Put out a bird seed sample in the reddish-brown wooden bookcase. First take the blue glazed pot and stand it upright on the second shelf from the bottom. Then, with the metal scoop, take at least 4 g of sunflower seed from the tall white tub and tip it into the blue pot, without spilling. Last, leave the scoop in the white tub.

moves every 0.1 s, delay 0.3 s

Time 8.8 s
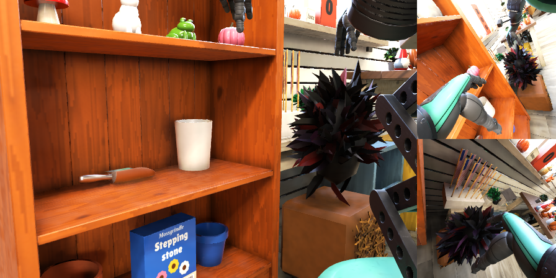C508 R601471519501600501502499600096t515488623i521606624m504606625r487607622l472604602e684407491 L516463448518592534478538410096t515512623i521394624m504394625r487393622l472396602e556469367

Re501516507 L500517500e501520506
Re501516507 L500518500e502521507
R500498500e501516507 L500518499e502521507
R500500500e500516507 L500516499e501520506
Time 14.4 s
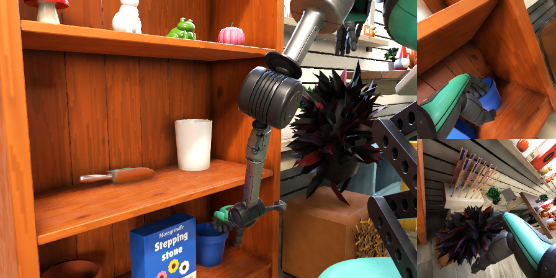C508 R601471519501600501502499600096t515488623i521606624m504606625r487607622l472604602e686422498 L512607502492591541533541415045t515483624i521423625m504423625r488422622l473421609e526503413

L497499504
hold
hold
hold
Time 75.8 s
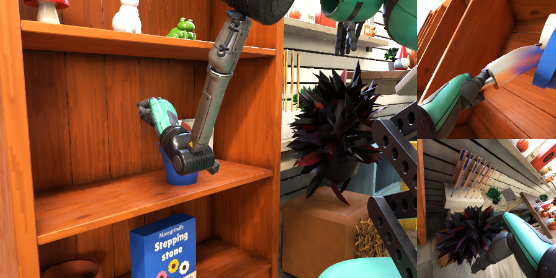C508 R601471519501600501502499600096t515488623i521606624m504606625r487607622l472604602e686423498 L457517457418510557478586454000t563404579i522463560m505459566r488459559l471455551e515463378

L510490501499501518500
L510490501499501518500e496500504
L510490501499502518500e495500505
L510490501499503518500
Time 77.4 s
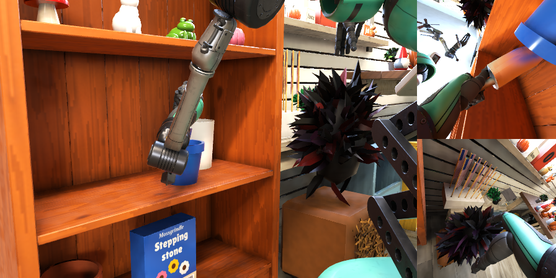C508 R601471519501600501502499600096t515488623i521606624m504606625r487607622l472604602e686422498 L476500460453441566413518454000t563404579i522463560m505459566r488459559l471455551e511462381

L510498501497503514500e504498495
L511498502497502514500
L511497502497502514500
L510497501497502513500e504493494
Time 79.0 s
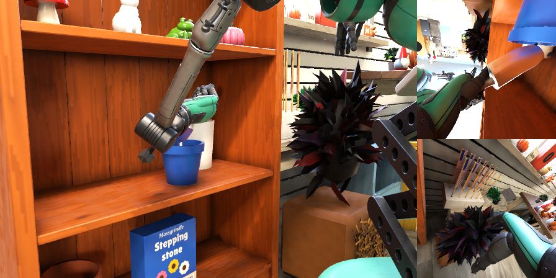C508 R601471519501600501502499600096t515488623i521606624m504606625r487607622l472604602e686423498 L489499462491436576413468462000t563403579i522463560m505459566r488459559l471455551e514457377

L493500499502498491500
L490501498503498488500
L488502498504497485500
L487501498504497483500
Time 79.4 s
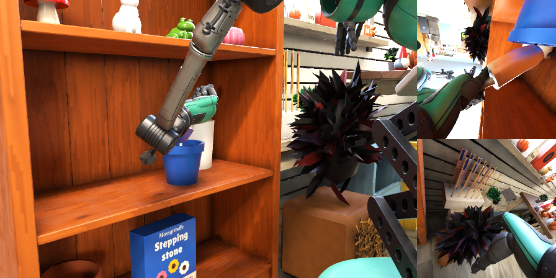C508 R601471519501600501502499600096t515488623i521606624m504606625r487607622l472604602e686423498 L488499462488436575412472461000t563403579i522463560m505459566r488459559l471455551e514458377

L487501498504497482500
L486501498504497482500e502509502
L487501497504497482500e501507502
L487501497504497482500
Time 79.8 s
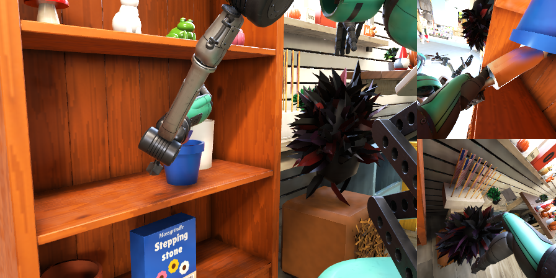C508 R601471519501600501502499600096t515488623i521606624m504606625r487607622l472604602e686423498 L483499461473436572410490457000t563403579i522463560m505459566r488459559l471455551e515463378

L487502498504496482500
L487503498504496483500
L488505498503497483500
L489506498502498482500
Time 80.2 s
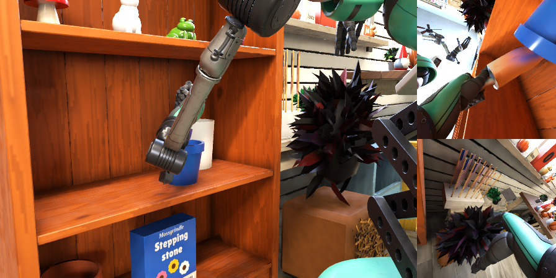C508 R601471519501600501502499600096t515488623i521606624m504606625r487607622l472604602e686422498 L477500459454441567413516454000t563403579i522463560m505459566r488459559l471455551e516466378

L490507499502498481500
L491509499502498482500e503500498
L491509499501498482500e500499499
L490509499501498482500
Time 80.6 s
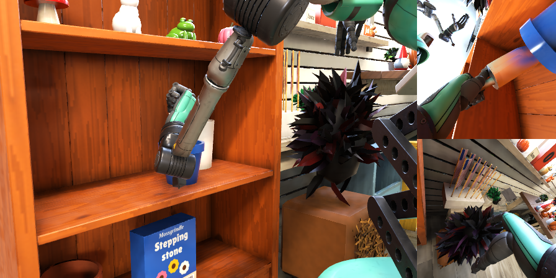C508 R601471519501600501502499600096t515488623i521606624m504606625r487607622l472604602e686422498 L470503458435454561424543452000t563403579i522463560m505459566r488459559l471455551e518469378

L490509499501497481500
L490508498501498481500
L490508498501498482500
L491508498502498482500
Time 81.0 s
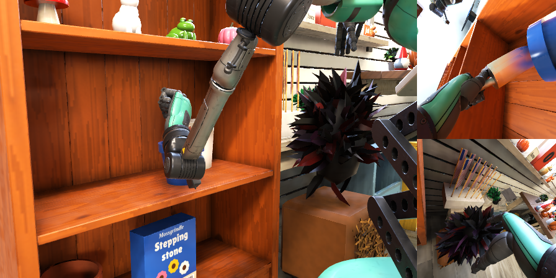C508 R601471519501600501502499600096t515488623i521606624m504606625r487607622l472604602e686423498 L465508458424472558440563451000t563403579i522463560m505459566r488459559l471455551e519469377

L491509499502499482500
L491509499501501482500e497492499
L492509499501502482500e494489500
L492509498501502482500
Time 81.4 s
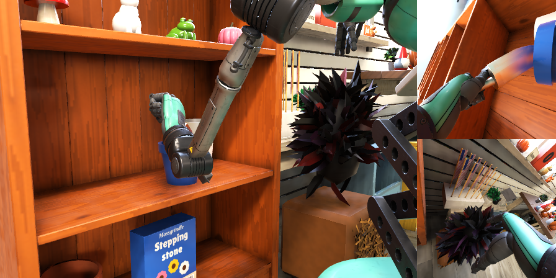C508 R601471519501600501502499600096t515488623i521606624m504606625r487607622l472604602e686423498 L460513457417493555461578451000t563404579i522463560m505459566r488459559l471455551e520468376

L492510499501502481500
L492507501501501482500
L492504505501500483500
L491499511500499484500
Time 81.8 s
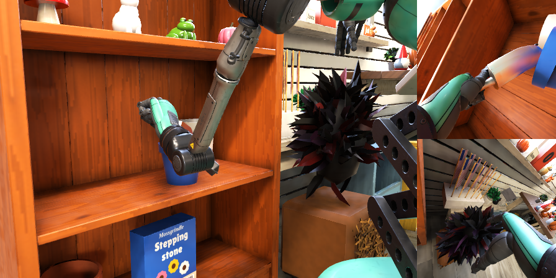C508 R601471519501600500502500600096t515488623i521606624m504606625r487607622l472604602e686423498 L457518456419514557482587454000t563404579i522463560m505459566r488459559l471455551e519465375

L490489522499496487500
L491481530498493489500e497492500
L494480532497492489500
L496483528496492489500
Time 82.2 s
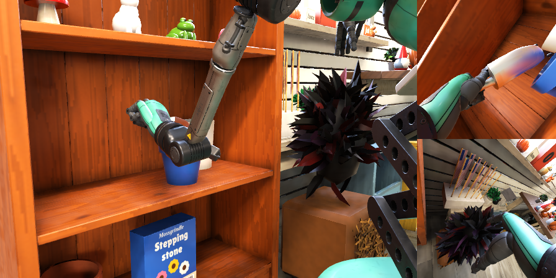C508 R601471519501600501502499600096t515488623i521606624m504606625r487607622l472604602e686423498 L453520459426533558505589455000t563404579i522463560m505459566r488459559l471455551e517461375

L499490519496493487500
L502498510497494485500
L504503505497494483500
L504505503498494483500
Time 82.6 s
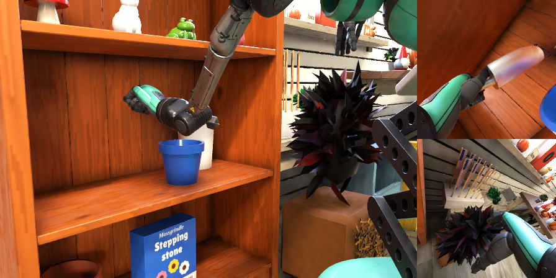C508 R601471519501600501502499600096t515488623i521606624m504606625r487607622l472604602e686423498 L450515470427546550522586454000t563404579i522463560m505459566r488459559l471455551e517460375

L505506502498494483500e501497498
L505506501498494483500e498494500
L504505501498495484500e492486503
L503505501498496485500e488483507
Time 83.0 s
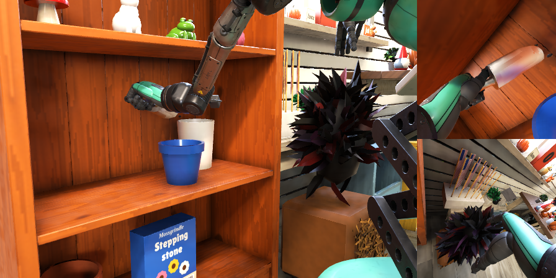C508 R601471519501600501502499600096t515488623i521606624m504606625r487607622l472604602e686423498 L451515474437566540548574453000t563404579i522463560m505459566r488459559l471455551e517459374

L502504500498496489500e491487505
L502502500499497493500
hold
L500499500500500499500
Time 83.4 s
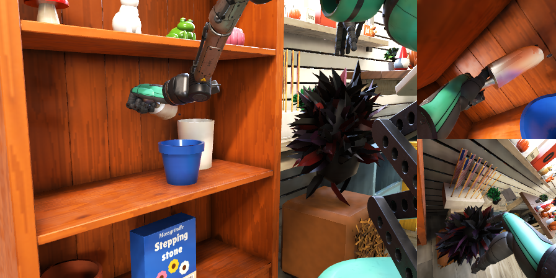C508 R601471519501600501502499600096t515488623i521606624m504606625r487607622l472604602e686423498 L454519475452581534567559455000t563404579i522463560m505459566r488459559l471455551e515454375

hold
hold
hold
hold
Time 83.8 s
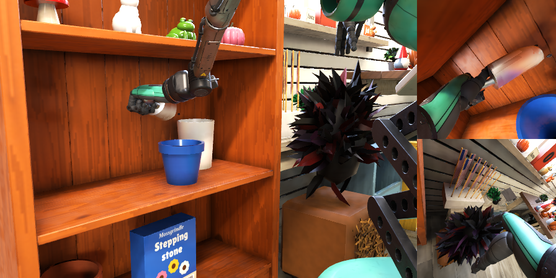C508 R601471519501600501502499600096t515488623i521606624m504606625r487607622l472604602e686423498 L454520475456584532572554457000t563404579i522463560m505459566r488459559l471455551e513452376

hold
hold
hold
hold
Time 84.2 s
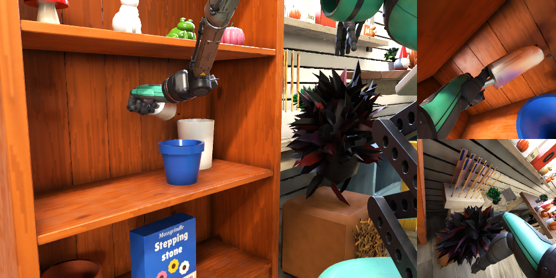C508 R601471519501600501502499600096t515488623i521606624m504606625r487607622l472604602e686423498 L454520475456584532572554456000t563404579i522463560m505459566r488459559l471455551e513452376

hold
hold
hold
hold
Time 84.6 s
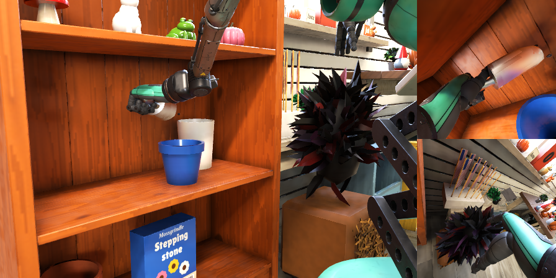C508 R601471519501600501502499600096t515488623i521606624m504606625r487607622l472604602e686423498 L454520475456584532572554456000t563404579i522463560m505459566r488459559l471455551e513452376

hold
hold
hold
hold
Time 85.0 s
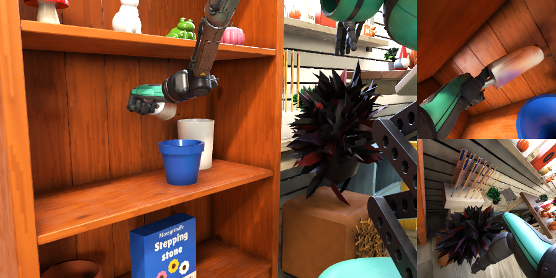C508 R601471519501600501502499600096t515488623i521606624m504606625r487607622l472604602e686423498 L454520475456584532572554456000t563404579i522463560m505459566r488459559l471455551e513452376

hold
hold
L502498501500500502500
L505497503500500505500e506514498
